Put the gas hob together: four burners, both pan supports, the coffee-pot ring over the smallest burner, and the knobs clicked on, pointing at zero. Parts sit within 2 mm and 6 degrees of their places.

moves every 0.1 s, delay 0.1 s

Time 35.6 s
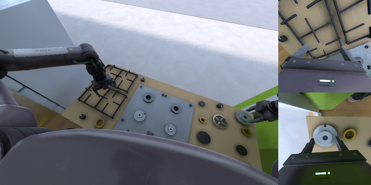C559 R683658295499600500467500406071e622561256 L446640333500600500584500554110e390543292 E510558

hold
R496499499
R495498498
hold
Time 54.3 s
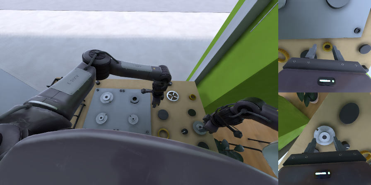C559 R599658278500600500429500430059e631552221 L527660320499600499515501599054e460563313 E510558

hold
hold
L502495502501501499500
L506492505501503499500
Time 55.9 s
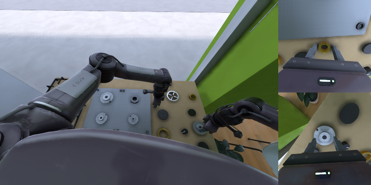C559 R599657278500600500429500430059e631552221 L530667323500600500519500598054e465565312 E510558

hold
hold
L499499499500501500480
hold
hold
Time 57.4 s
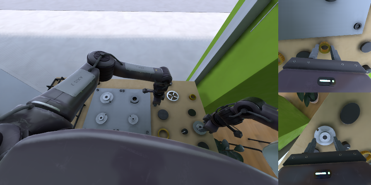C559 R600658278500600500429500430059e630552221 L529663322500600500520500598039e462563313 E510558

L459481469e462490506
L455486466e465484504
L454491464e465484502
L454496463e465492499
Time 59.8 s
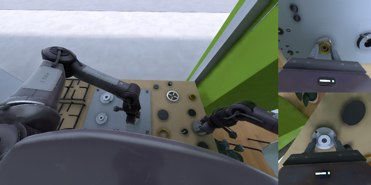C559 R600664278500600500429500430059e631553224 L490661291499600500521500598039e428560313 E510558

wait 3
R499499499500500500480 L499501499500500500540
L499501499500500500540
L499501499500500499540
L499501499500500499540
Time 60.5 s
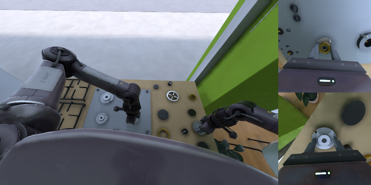C559 R600664278500600500429500430059e631553225 L490661292499600500521500598039e428560314 E510558

L499501499500500500540
L499500499500500500532
L499499499
hold
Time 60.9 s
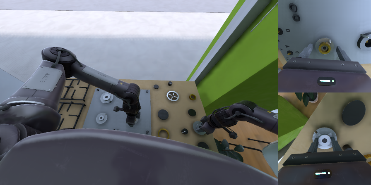C559 R600664278500600500429500430044e631553224 L490661291500600500521500598087e427561313 E510558

R499498500 L499498499
R498491500500499500500 L499491499
R494483502500496500500 L496482500
R480481508500487500500 L483476501
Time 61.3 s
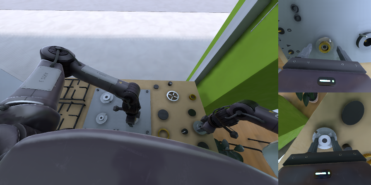C559 R599662278500600500430500429044e631553224 L490659291500600500521500598087e427560313 E510558

R465482515500476500500 L468474504e465478490
R455485521500466500500 L453478507500501500500
R452489523500459500500 L443484508500502500500
R454493521500455500500e486496553 L440490507500502500500
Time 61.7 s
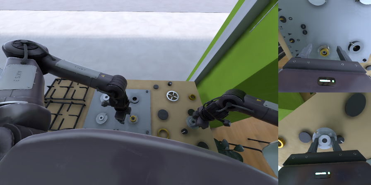C559 R584656286499600500465500406044e629553235 L474649294500600500522500598087e411552309 E510558

R458495518500454500500 L440493507500502500500
R461496518500453500500 L441495507500502500500
R461496518500452501500 L442497506
R461498518501452501500 L448500506500501501500
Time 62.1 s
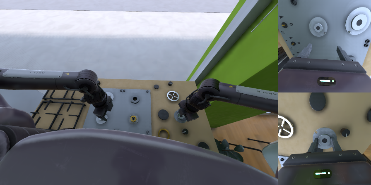C559 R566653294500600499535499406044e623551257 L449645297501600500525500597087e385549285 E510558

R461499518501453500500e470495541 L456503506500501501500
R462499519500453500500e466493540 L469504505
R462499520500452500500e464495536 L481504502
R462499518500452501500e463495531 L491503501
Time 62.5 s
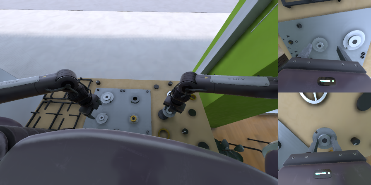C559 R549653304500600499589499454044e610549275 L432647300500600500526500597087e375551264 E510558

R462499517500452501500e461493528
R462499518501452501500 L501499498
R462499518501452500500
R462499518501452500500
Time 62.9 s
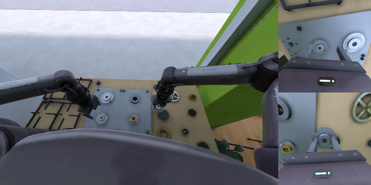C559 R531653312501600499596500526044e593547287 L431648300500600500526500597087e374551262 E510558

R461499518500452501500
R462499518500452500500
R461500519501453500500e451493510
R457501521501456501500e446493506
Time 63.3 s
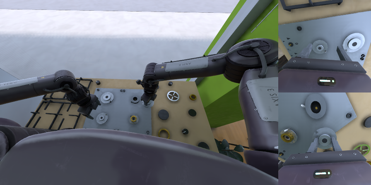C559 R514653320501600500554500584044e573544295 L431648300500600500526500597087e374551262 E510558

R454501522500460501500e446503503 Le501499502
R460502519500468500500e456515501
R470503514501477500500e469520500
R485503506501488501500e485517500
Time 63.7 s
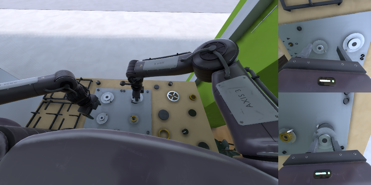C559 R496655330501600500501500600044e552545296 L431648300500600500526500597087e375551262 E510558

R497501501e495510500 Le499500501
R503501499500500500500e498507501
Re499509501
hold
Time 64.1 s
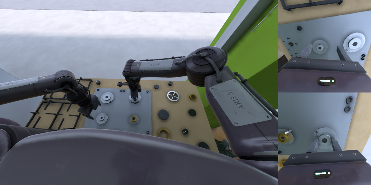C559 R493655331501600500495500600044e548550296 L431648300500600500526500597087e374551262 E510558

hold
hold
hold
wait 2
L502499499
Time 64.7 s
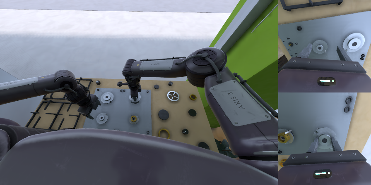C559 R493655331501600500495500600044e549551296 L431648300500600500526500597087e374551262 E510558

R502499498 L503499499
hold
hold
hold
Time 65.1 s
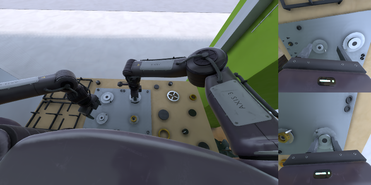C559 R493656331501600500495500600044e549551296 L432648300500600500526500597087e375551263 E510558

R501501498
R501503498
R501507499
R501509499
R501509498
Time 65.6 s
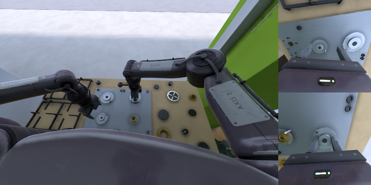C559 R493657331501600500495500600044e549552296 L432648300500600500526500597087e375551263 E510558

R502508498
R501505498
R501502498
hold
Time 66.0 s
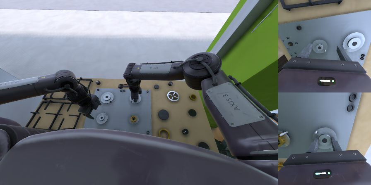C559 R493661331501600500495500600044e548554296 L432648300500600500526500597087e375551263 E510558

hold
R501500499500500500520
hold
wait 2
R501500499
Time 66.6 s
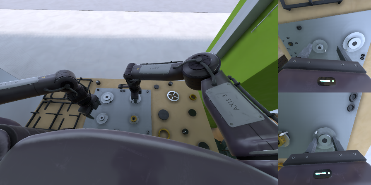C559 R493661331501600500495500600061e548555296 L432648300500600500526500597087e375551263 E510558

hold
R502494498 L507499497
R502485498 L517499493
R515482500500502500500 L531499490
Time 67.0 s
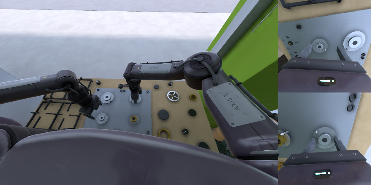C559 R494660331501600500495500600064e549554296 L434648299500600500526500597087e375551264 E510558

R538485501500505500500 L546499486
R556490502500508500500 L556500484
R564495503500510501500 L561500482e549492568
R565499502500513501500 L561500481e560493565
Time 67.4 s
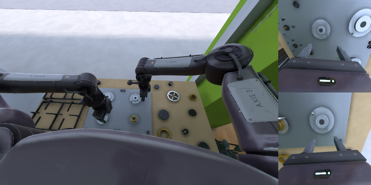C559 R511654332501600500504500600064e563549296 L455648293500600500526500597087e385552283 E510558

R566500501500514500500 L559501481e566502555
R564499501500514500500 L559502480e569510544
R563498502500515500500 L559502481e573509534
R565500501500515499500 L560503480e579501526
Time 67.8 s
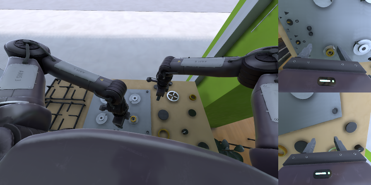C559 R539655333500600500525500597064e585547291 L480649285500600500526500597087e413552308 E510558

R566501502500515499500 L561503480e579501515
R565501502500514500500 L560504482e571502506
R565501502500514500500 L560505481e571498497
R564503502500515500500 L558507481e565501491
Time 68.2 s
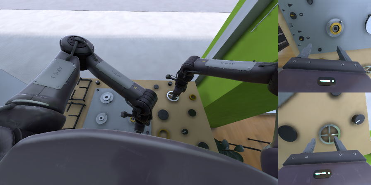C559 R568655334500600500547500589064e600546282 L506651278500600500525500597087e447553316 E510558

R564503502500514500500 L557509482e558510485
R560504502500512500500 L553510483e550513482
R552505502501509499500e510512490 L546511485e540514482
R540506501500506499500e506514494 L534512488e526517485
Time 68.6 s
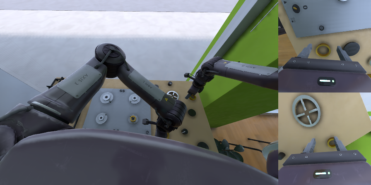C559 R595657336499600500563500578064e609547274 L531655271499600500526500597087e474556310 E510558

R527507500500504500500e501510500 L520512493
R513505501 L509509497
R503502500
R499499499500500499500
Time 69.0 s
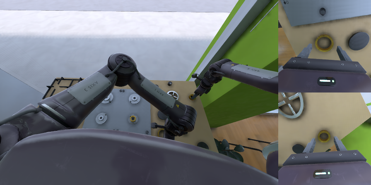C559 R606660336499600500567500574064e611551272 L539660268500600500526500597087e483561304 E510558

hold
hold
hold
L499500499
R497499499 L497500499
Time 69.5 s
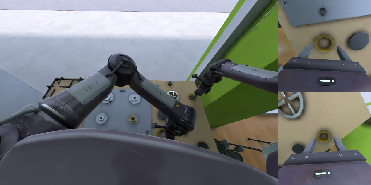C559 R606660336500600500567500574064e611551272 L539660268500600500526500597087e483561304 E510558

R496499499
hold
hold
hold
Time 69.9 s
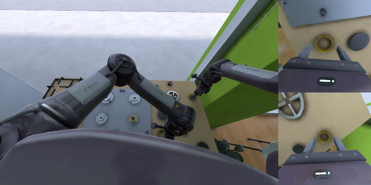C559 R606660336500600500567500574064e611551272 L539660268500600500526500597087e483561305 E510558

L498507499
R499498499 L497515499
L498517499
L499515500
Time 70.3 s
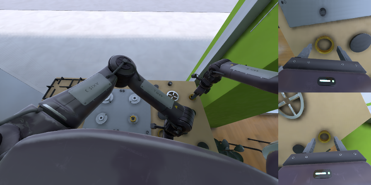C559 R606660336500600500567500574064e611551272 L539663268500600500526500597087e483563304 E510558

R499499499 L499509499
L499502499
hold
hold
L498500499500500500480
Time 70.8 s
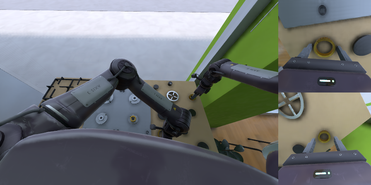C559 R606660336500600500567500574064e611551272 L539668268500600500526500597087e483566303 E510558

hold
hold
hold
hold
hold
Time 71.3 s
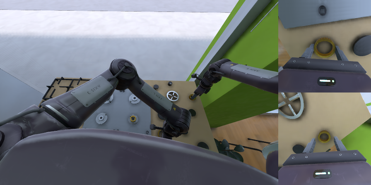C559 R606660336500600500567500574064e611551272 L538668268500600500526500597071e483566303 E510558

L499495500
L498487500
L489482505
L475480515
